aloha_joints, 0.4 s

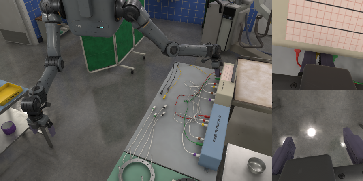R joints 29 -5 -10 67 3 -96 8, 584 -153 101, 0 0 -100, 0 -100 0, 94. L joints -6 38 130 48 13 -70 -61, -172 831 52, 8 29 -95, 97 -24 1, 11. Torso joints 591. Base. Camera 1197 503 996, -75 -16 -65, -19 98 -3
[-0.104, 0.658, 2.263, 0.841, 0.233, -1.218, -1.059, 0.12, 0.498, -0.085, -0.168, 1.171, 0.056, -1.676, 0.132, 1.00, 0.591, 0.000, 0.000, 0.000]

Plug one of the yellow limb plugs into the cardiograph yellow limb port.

[-0.096, 0.658, 2.271, 0.846, 0.217, -1.207, -1.063, 0.00, 0.501, -0.089, -0.169, 1.167, 0.057, -1.674, 0.134, 1.00, 0.591, 0.000, 0.000, -0.001]
